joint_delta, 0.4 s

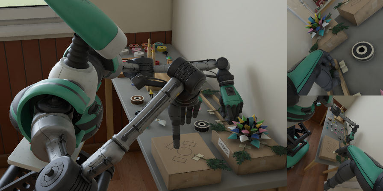R joints 93 71 -44 110 127 -98 -40, 406 -236 270, 0 0 -100, -2 100 0, 96, tips 15 -12 123, 21 106 124, 4 106 125, -13 107 122, -28 104 102. L joints 63 54 -37 76 95 -82 -60, 584 316 19, 0 0 -100, -34 94 0, 7, tips 18 -31 107, 18 -63 108, 6 -43 74, -10 -40 66, -21 -39 60. Torso joints 151. Base. Camera 425 -1121 774, -11 90 -42, 99 12 0

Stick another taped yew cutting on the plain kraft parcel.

Rt500500500 L490498500499498509494499t500500500i500500500m500500500r500500500l500500500 B500500500
